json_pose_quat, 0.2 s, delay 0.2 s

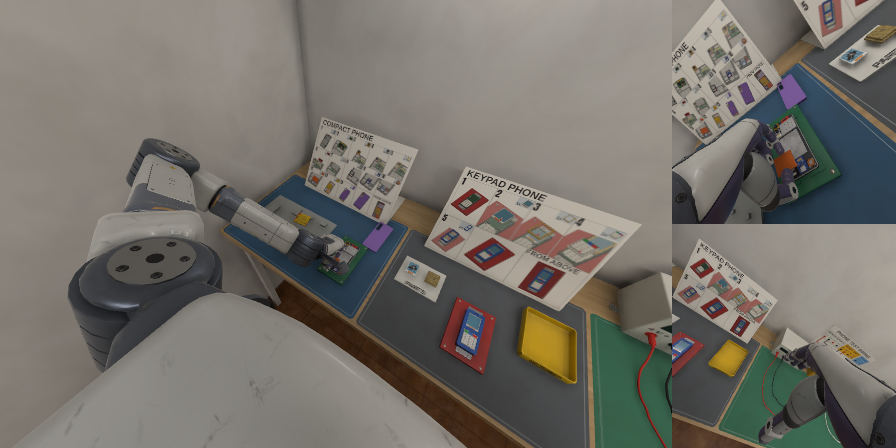R 405 -425 1266, 0 0 -100, 100 0 0, 96, tips 15 -12 123, 21 106 124, 4 106 125, -13 107 122, -28 104 102. L 404 290 897, 0 0 -100, -100 -8 0, 13, tips 18 -27 107, 18 -64 108, 7 -45 64, -10 -41 58, -22 -42 52. Head 39 50. Camera 110 48 1540, 50 40 -77, 62 -78 0
{"right": {"position": [0.405, -0.425, 1.266], "rotation": [0.000, 0.707, 0.707, -0.001], "gripper": 0.096, "thumb": [0.015, -0.012, 0.123], "index": [0.021, 0.106, 0.124], "middle": [0.004, 0.106, 0.125], "ring": [-0.013, 0.107, 0.122], "little": [-0.028, 0.104, 0.102]}, "left": {"position": [0.404, 0.290, 0.897], "rotation": [0.000, 0.736, -0.677, -0.001], "gripper": 0.013, "thumb": [0.018, -0.027, 0.107], "index": [0.018, -0.064, 0.108], "middle": [0.007, -0.045, 0.064], "ring": [-0.010, -0.041, 0.058], "little": [-0.022, -0.042, 0.052]}, "head": [0.673, 0.873]}

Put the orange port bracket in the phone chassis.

{"left": {"position": [0.404, 0.271, 0.872], "rotation": [0.000, 0.731, -0.682, 0.001], "gripper": 0.000, "thumb": [0.018, -0.030, 0.105], "index": [0.019, -0.059, 0.106], "ring": [-0.010, -0.041, 0.059]}}
